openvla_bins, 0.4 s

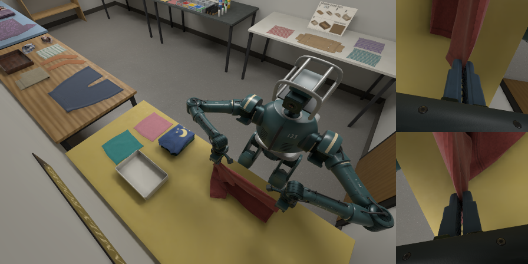R 119 172 1092, 5 59 80, -65 63 -42, 5. L 407 361 939, 5 59 81, 65 -64 42, 4. Base. Camera 1125, -2 -62 -78

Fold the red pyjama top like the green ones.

113 150 128 139 137 122 15 114 149 127 140 137 121 2 128 128 128
